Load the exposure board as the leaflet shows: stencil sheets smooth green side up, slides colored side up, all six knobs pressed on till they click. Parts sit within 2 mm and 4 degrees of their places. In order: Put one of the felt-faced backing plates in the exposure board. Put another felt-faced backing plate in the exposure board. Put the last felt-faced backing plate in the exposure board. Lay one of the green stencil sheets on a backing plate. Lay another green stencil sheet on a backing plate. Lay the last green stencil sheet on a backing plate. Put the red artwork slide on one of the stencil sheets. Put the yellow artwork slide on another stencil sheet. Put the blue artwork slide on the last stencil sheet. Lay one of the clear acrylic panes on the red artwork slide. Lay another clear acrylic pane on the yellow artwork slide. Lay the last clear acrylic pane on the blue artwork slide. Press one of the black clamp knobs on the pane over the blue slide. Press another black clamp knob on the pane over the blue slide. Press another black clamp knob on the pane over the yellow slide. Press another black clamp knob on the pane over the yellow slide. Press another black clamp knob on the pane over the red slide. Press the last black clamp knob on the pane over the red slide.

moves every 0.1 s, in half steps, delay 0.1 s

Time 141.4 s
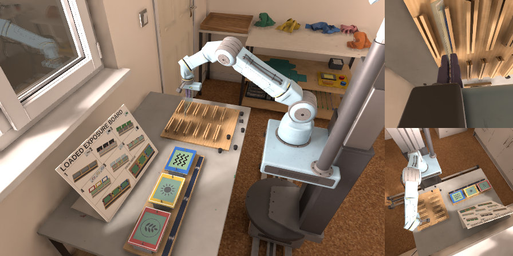C541 R494704563500600499595500469003e539611509

R499456502504488506500
R497422501506474512500
R496398503507460517500
R495390502512448521500
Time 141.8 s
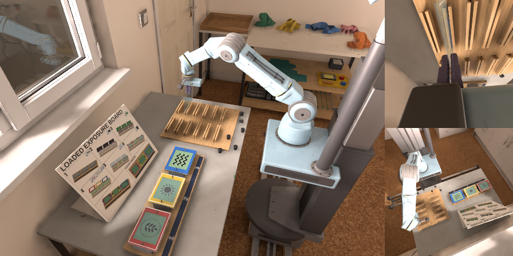C541 R493695563496600501597504478003e543605508

R496400503516444521500
R497426501518442522500
R495456493523442522500
R495480482525442521500
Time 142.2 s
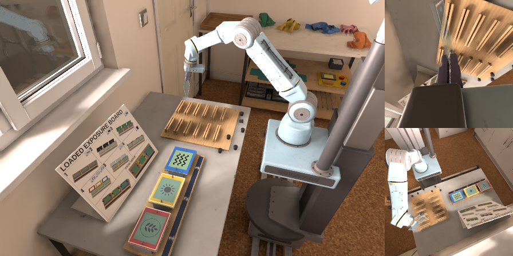C541 R492673563476597508594522526003e559588508

R496492458528442520500
R500498436531444519500
R501496414535446519500
R500496402538448518500
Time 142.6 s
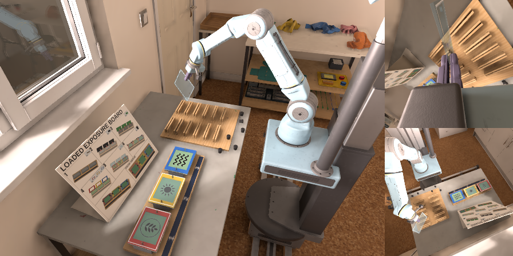C541 R492672555459590513574524563003e567581507

R501496396541448516500
R501496396541450516500
R499496395544452515500
R501496396547454514500
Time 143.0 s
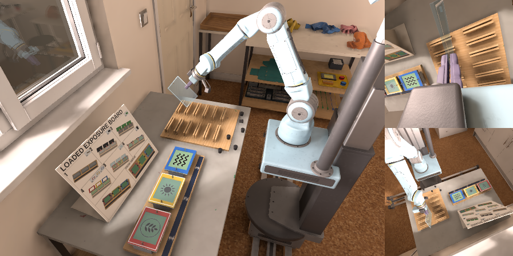C541 R492671533442579519540508591003e577574502

R500496394547456514500
R502496399549460513500
R501496401552464512500
R501498396554466513500e481502433
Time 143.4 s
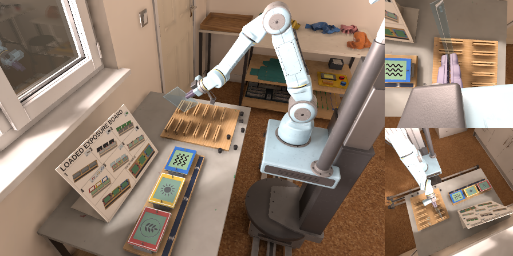C541 R492670510427565524509475596003e577572489

R501506396557468512500e470512439
R501524396557470510500e449528431
R500546394559472511500e429548417
R501564396559474511500e413570400
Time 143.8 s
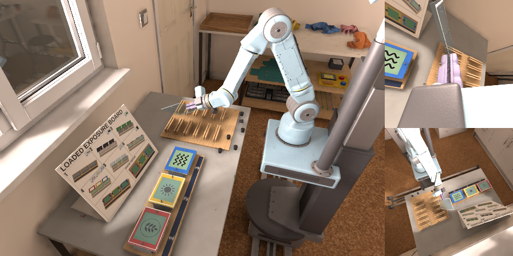C541 R492673485415545528489433574003e566577469

R502576399560478509500e409590385
R502582399562482510500
R502588399562484510500
R503588411554488508500
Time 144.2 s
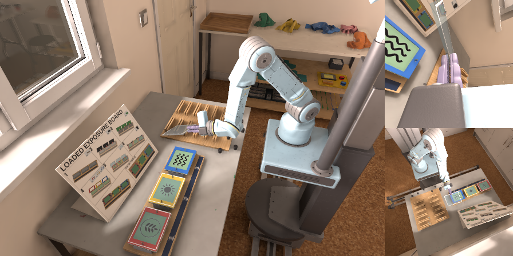C541 R493690463408526530485407534003e549599442

R503584428544492506500
R502574454527496504500
R501554476514498502500
R500532491506498501500
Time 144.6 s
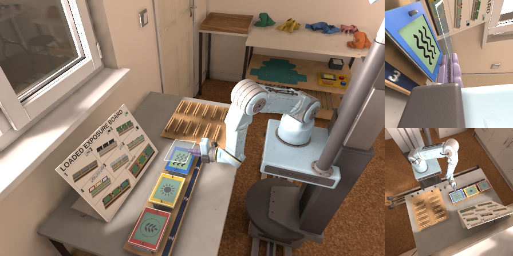C541 R494707450406514531488401506003e545620423

R499514497
hold
R500502500
hold
